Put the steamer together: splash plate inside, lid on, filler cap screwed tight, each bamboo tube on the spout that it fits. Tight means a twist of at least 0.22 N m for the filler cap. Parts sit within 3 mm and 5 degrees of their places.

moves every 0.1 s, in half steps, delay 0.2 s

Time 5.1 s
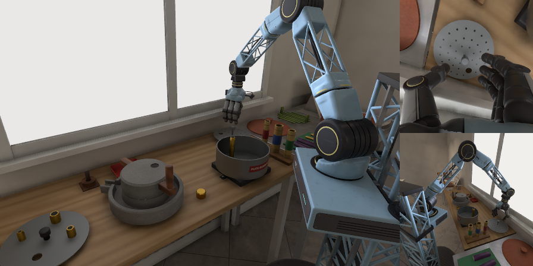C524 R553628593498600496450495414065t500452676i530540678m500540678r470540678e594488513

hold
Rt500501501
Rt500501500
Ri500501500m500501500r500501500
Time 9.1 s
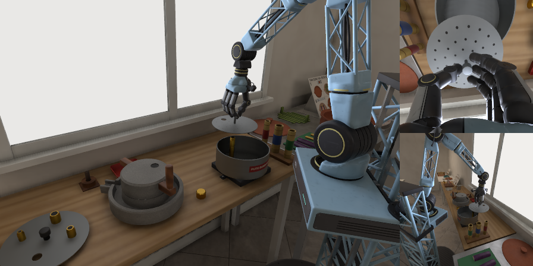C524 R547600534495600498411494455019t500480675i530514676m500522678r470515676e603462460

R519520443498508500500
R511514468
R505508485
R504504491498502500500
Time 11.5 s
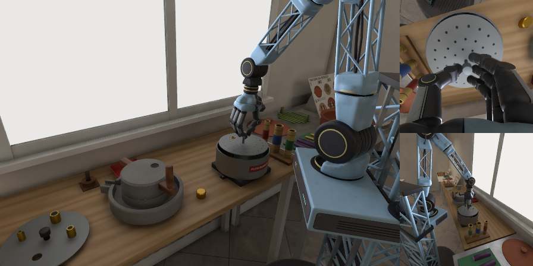C524 R553612510494600498406494465019t500480676i530513676m500522679r470513676e608459449

R500522500
R500536500
R502546500
R502554498
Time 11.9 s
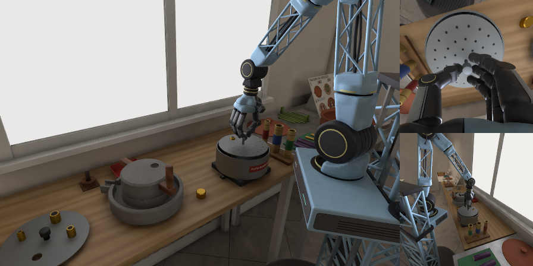C524 R553614510494600498406494465019t500480676i530513676m500522679r470513676e606460451

R500556500
R500552500
R500544498
R500530498
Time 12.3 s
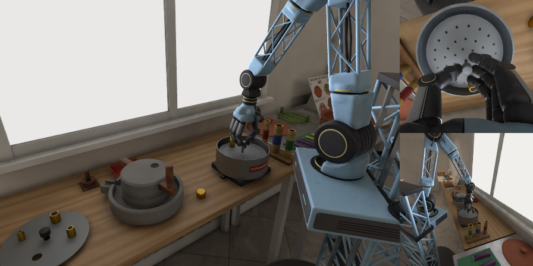C524 R553625510495600497406494465019t500480676i530513676m500522679r470513676e600462460

R500518500
hold
hold
hold
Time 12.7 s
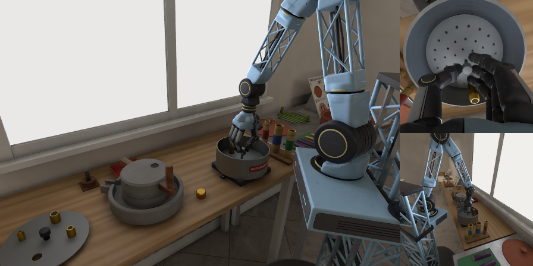C524 R553632510495600497406494465019t500480676i530513676m500522679r470513676e596464467

R500500498
hold
hold
R500498500m500487496r500499500
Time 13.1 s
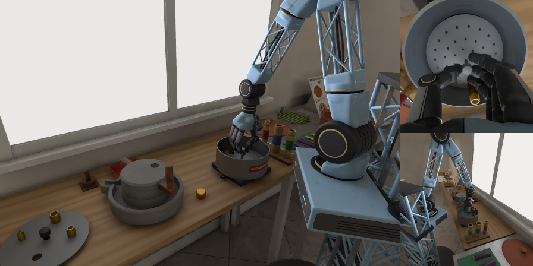C524 R553633510494600498406494465018t500480676i530513676m500522679r470513676e596464467

hold
R500500500t500505498m500490497
R500498500t500502499m500497499r500501500
Rt500499500m500501500
R500496500i500501500r500502500
R500494500t500499500i500502500m500501500r500502500
R500484500t500499500m500501500r500502500
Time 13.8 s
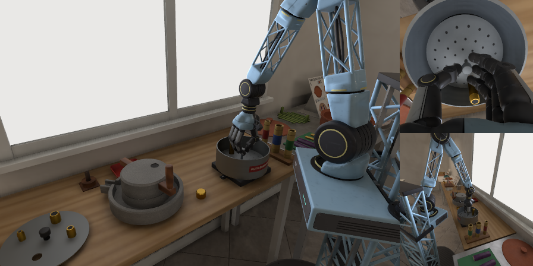C524 R553633510494600498407494465021t500478676i530513676m500523679r470513676e596464467

R500472500t500497500i500504500m500503500r500504500
R500458500t500493500i500509501m500506499r500509501
R498454500t500491500i500513501m500508499r500513501
R493454496t500489500i500515501m500509499r500515501
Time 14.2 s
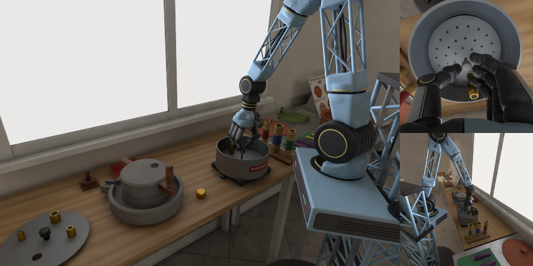C524 R553628510494600498407494465025t500476676i530516676m500525679r470516676e598463464

R484460488t500488500i500515501m500510500r500514501
R461472473t500489500i500513501m500509500r500513501
R436480457
R412484442m500503500
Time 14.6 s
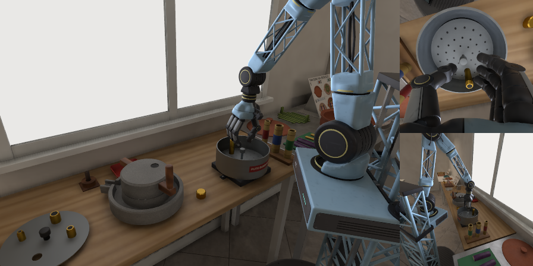C524 R551619508494600498406494465048t500464676i530533678m500535678r470533678e603461455

R400484431
R397484426500500500500
R395486426
R395486426500500500500
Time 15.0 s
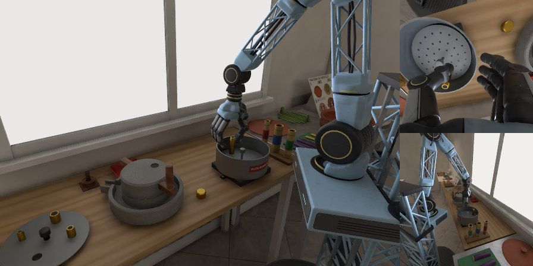C524 R532616495495600498406494465057t500459676i530539678m500539678r470539678e600461452

R395486428
R393486426
R395486426
R395486426500500500500
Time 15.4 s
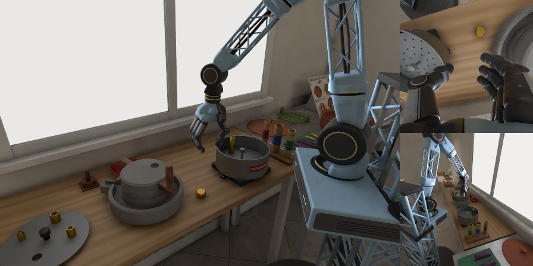C524 R510613480496600499406496465057t500459676i530539678m500539678r470539678e592462452

R395488426e441520510
R395488426
R395488428
R395490426500500500500
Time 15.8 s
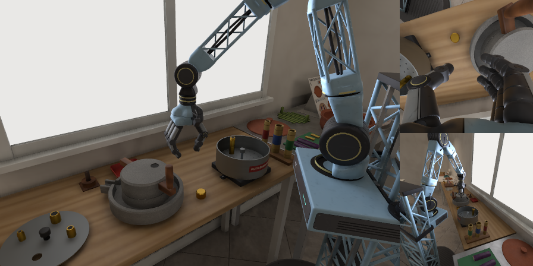C524 R488610465497600499406496465057t500459676i530539678m500539678r470539678e580466453

R395494426
R393498427
R393502429
R392506431
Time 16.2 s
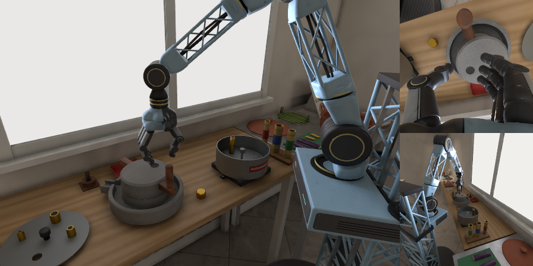C524 R466608450497600499406497466057t500459676i530539678m500539678r470539678e564472453

R392512433500498500500
R392514433
R390518433500500500500
R391520435
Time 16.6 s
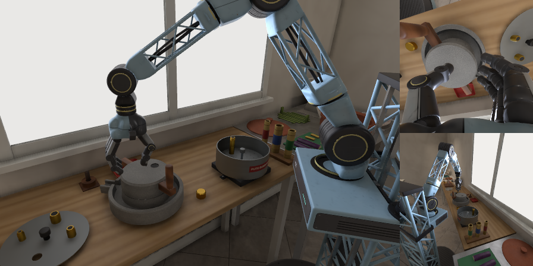C524 R443609436498600499406498465057t500459676i530539678m500539678r470539678e546482450

R391524435
R391528435
R393532438
R402536442500500502500
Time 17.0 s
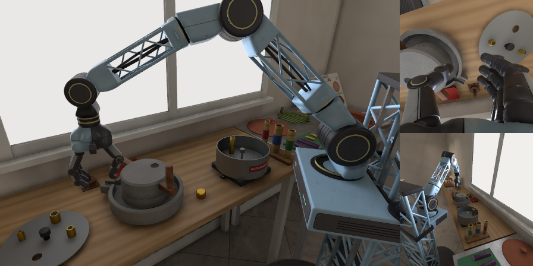C524 R420614422499600499406499465057t500459676i530539678m500539678r470539678e527497443

R409536447
R418538453e441598440
R429542460502500502500e449596432
R437544462e458598429
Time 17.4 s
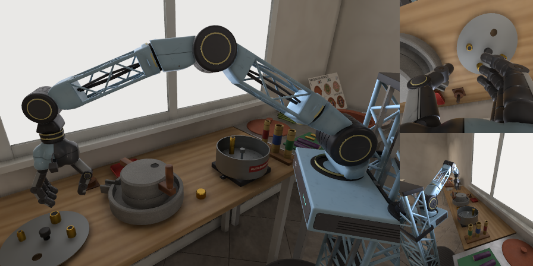C524 R400621410500600499406499466057t500459676i530539678m500539678r470539678e511519435

R444550467e463602445
R451558473500500502500e465610464
R463556480
R479542491
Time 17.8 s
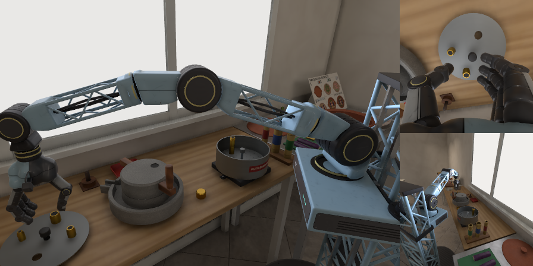C524 R387631402500600500406500465057t500459676i530539678m500539678r470539678e501541421

R492526498
R496514501
R496510499
hold
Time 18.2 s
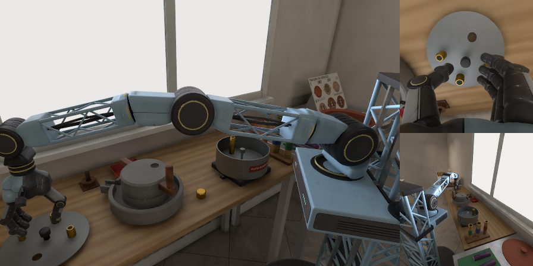C524 R383639400499600500406499465057t500459676i530539678m500539678r470539678e497556418

hold
hold
hold
hold
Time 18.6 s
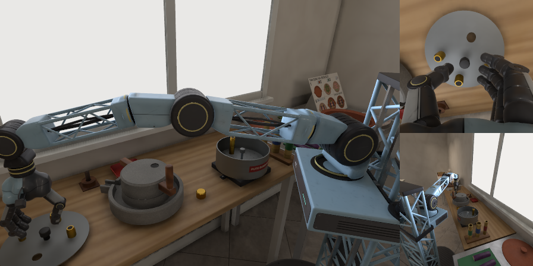C524 R383640400499600500406499465057t500459676i530539678m500539678r470539678e497557418

R501514506t500502500i500498500m500498500r500498500
R502530509t500505500i500495500m500495500r500495500
R502548509t500509500i500492500m500491500r500492500
R503552507t500511500i500490500m500489500r500490500
R503544505t500512500i500489500m500489500r500489500
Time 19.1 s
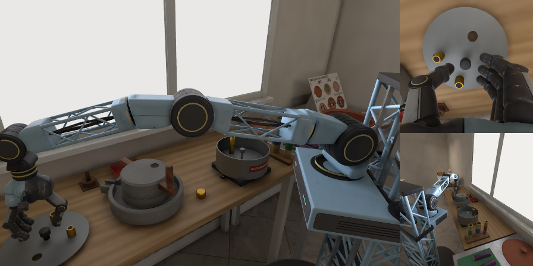C524 R383644401499600500406499465052t500461676i530536678m500537678r470536678e497557419

R499528504500500500500t500512500i500488500m500489500r500488500
R500512502t500512500i500488500m500489500r500488500
Rt500502500i500499500m500499500r500499500
Rt500505498i500500499m500498499r500500499
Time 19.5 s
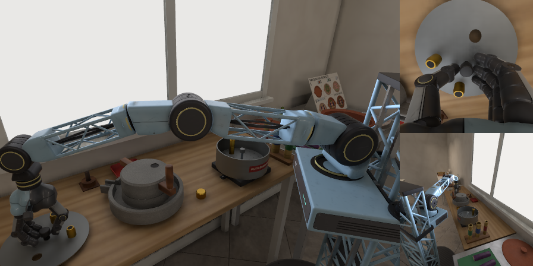C524 R383652402499600500406499465026t500474676i530523678m500524679r470523678e496561419

Rt500510495i500498498m500495497r500498498
Rt500515493i500494497m500492496r500494497
Rt500513495i500495498m500492497r500495498
Rt500512496i500495499m500488497r500495499
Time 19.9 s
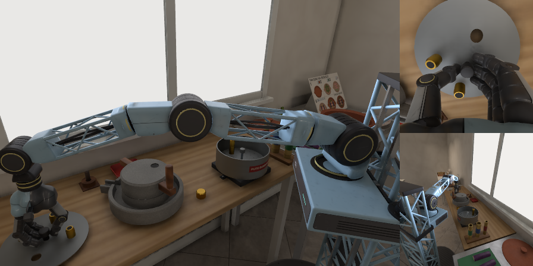C524 R383652402499600500406499465021t500478675i530520677m500523678r470520677e496561419

Rt500510497
Rm500486496
Rt500511496i500498500m500485496r500498500
R502496500i500498500r500498500
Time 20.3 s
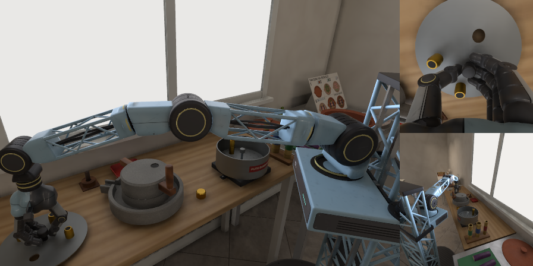C524 R383652402499600500406499465020t500481675i530514675m500524678r470514675e496561419

R502494500
hold
Rt500511496i500499500m500484495r500499500
hold
hold
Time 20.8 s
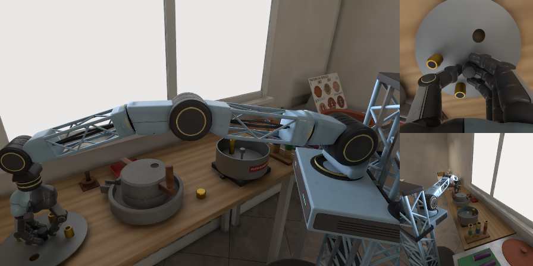C524 R383652402499600500406499465019t500481674i530512675m500524679r470512675e496560419

R502482502
R505466507500504500500
R511442517500508500500
R518422529500514500500t500511496i500499500m500483495r500499500
R527404543500522500500
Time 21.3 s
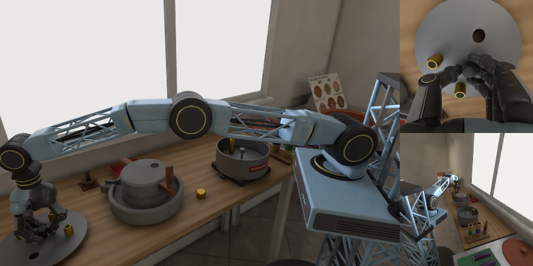C524 R383649402499600500406499466019t500482675i530512675m500524679r470512675e496558420

R536396553500528500500
R546396563500532500500
R553402569500536498500t500512496m500482494
R561410575500538498500
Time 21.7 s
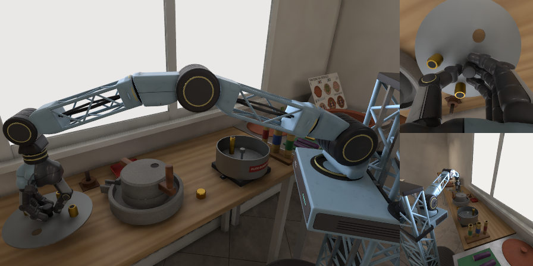C524 R388635409499600500403499478019t500482675i530511675m500524679r470511675e502538424

R570420575500540498500
R579430579500544498500
R585438578500546498500
R592450577500548498500
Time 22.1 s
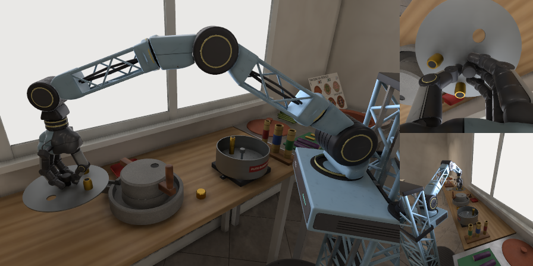C524 R401614425498600500400498508019t500482675i530511675m500524679r470511675e514514430

R596458576500548498500
R600466577500550498500
R603472574500550498500
R605480570500552498500
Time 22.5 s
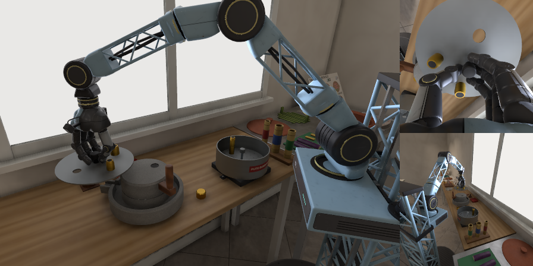C524 R420604441498600500409498541019t500482675i530511675m500524679r470511675e530495435

R608486569500554498500
R610490569500554498500
R610494567500552498500
R611498563500552498500
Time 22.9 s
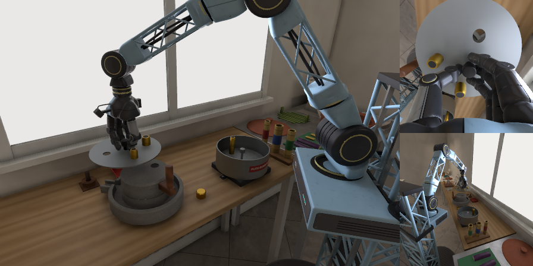C524 R442600456498600500431499572019t500482675i530511675m500524679r470511675e546481437

R612500561500554498500
R613502562500554498500
R613504562500552498500i500499500m500480494r500499500
R614508560500550498500
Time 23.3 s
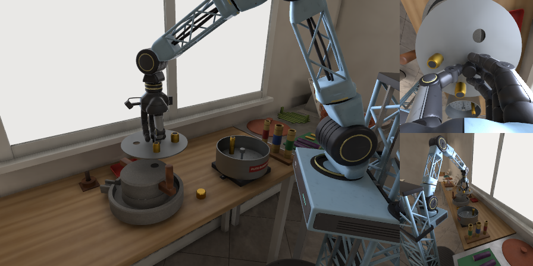C524 R465600470498600500463499593019t500482675i530511675m500524679r470511675e561472438

R614510558500550498500
R617510556500548498500m500483494
R615510554500546498500
R616512552502544498500
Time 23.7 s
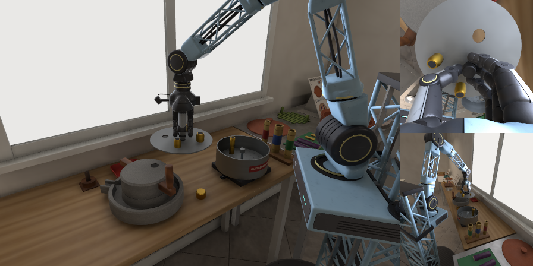C524 R490602482498600500500500600019t500482675i530510675m500524679r470510675e575466440

R616516552502542498500
R616516552500540498500
R616518552500538498500
R614518550500534498500
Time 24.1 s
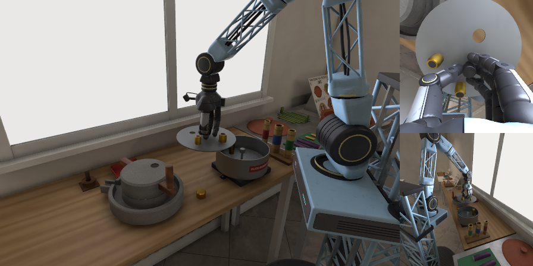C524 R514605493498600501532500595019t500482675i530510675m500524679r470510675e588462442

R613520547500530498500
R600518540500526498500
R581516532502520498500
R553510522502512498500
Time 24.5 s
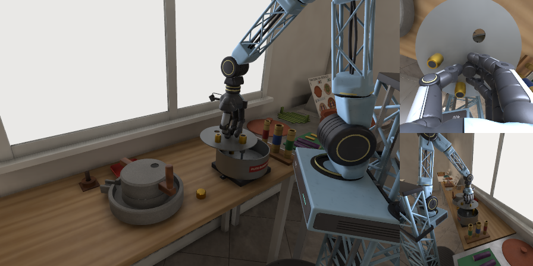C524 R538610503499600500555501583019t500482675i530510675m500524679r470510675e598460444

R530506513
R515504507500502498500
R511502505500502498500
Rt500511496m500482494
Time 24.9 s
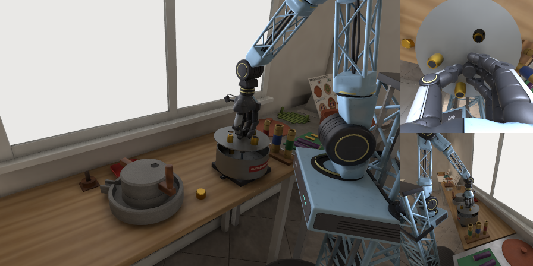C524 R551613508499600501564500577019t500482675i530510675m500524679r470510675e602460445

R502498500500500498500
hold
Rm500481493
hold
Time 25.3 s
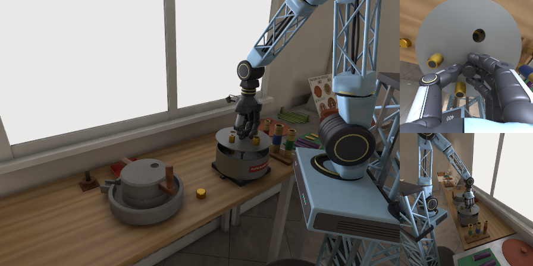C524 R552613508499600501564500576019t500481676i530510675m500524679r470510675e601460445

hold
Rm500480493
hold
R498500500
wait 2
Rt500512496i500499500m500479492r500499500
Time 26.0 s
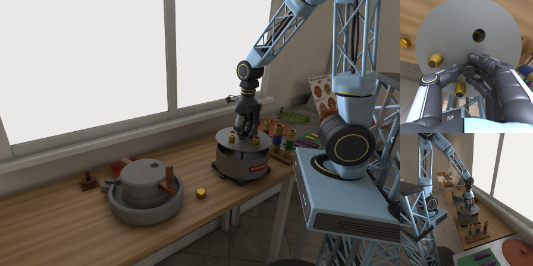C524 R552614508500600501564499577019t500481676i530510675m500524679r470510675e601460445

hold
R502498500
R504498499500498500500m500481493
R507500495
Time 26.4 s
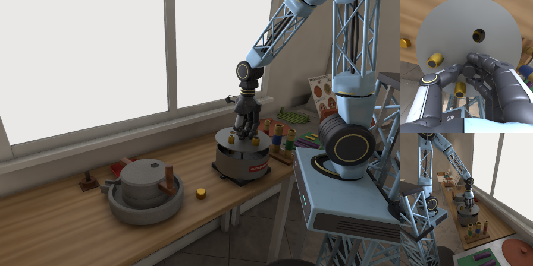C524 R552614508500600501564499577019t500481676i530509675m500523679r470509675e601460445

R507500495500496500500t500510496i500501500m500482493r500501500
Rt500509497m500482494
hold
R500498500
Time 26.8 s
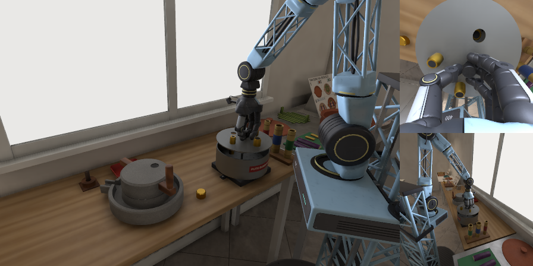C524 R553614507500600501563499578019t500481676i530509675m500523679r470509675e601460445

hold
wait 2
R500506500
R500514500500498500500
R500514500
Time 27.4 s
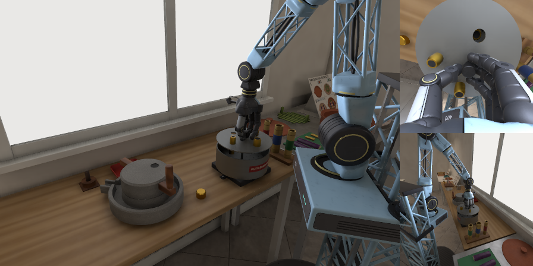C524 R553614507500600501563499578019t500481676i530510675m500523679r470510675e601460445

R500510498
R500510498m500483494
R500512500
hold
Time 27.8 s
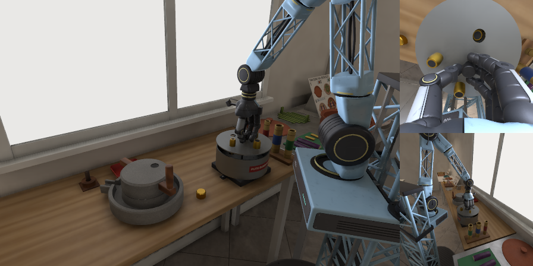C524 R553617507500600501562499578018t500481676i530510675m500523679r470510675e598460446

hold
hold
hold
hold
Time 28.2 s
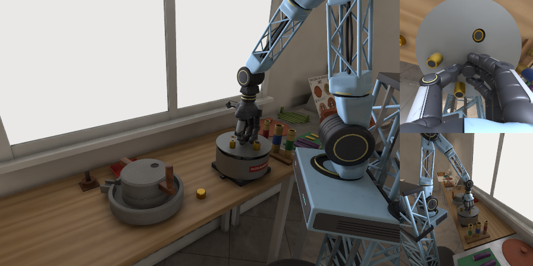C524 R553619507500600501562499579018t500481676i530510675m500523679r470510675e596461447

R500504500
R500510500
R500512500
R502512500
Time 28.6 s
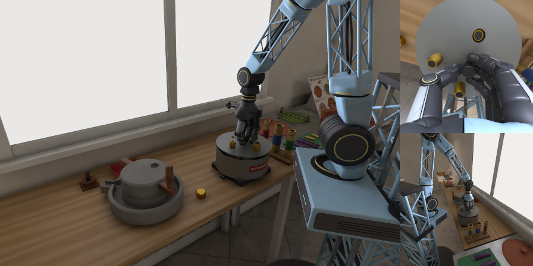C524 R553620507500600501562499579018t500481676i530510675m500523679r470510675e595461447

R502510500
R500510500
hold
hold
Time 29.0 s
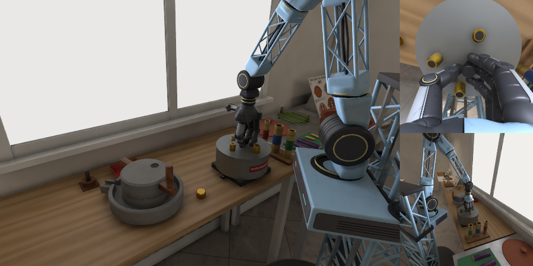C524 R553623507500600501562499579018t500481676i530510675m500523679r470510675e592462448

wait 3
R500502500t500505498m500491497
Rt500501500m500499500
R500500500t500499500i500501500m500501500r500501500
R500496500t500499500
R500484500t500499500i500502500m500501500r500502500
R500470500500498500500t500499500i500502500m500501500r500502500
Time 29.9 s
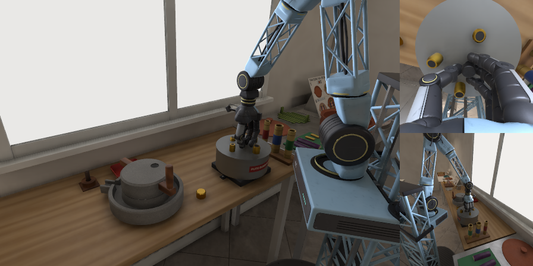C524 R553623507500600501562499579020t500480676i530510675m500524679r470510675e591462448

R500458498500490500500t500495499i500506500m500503499r500506500
R497452495500478500500t500491499i500512502m500505498r500512502
R488448487500458500500t500489499i500515502m500509498r500515502
R478448479500442500500t500489500i500516502m500510499r500516502
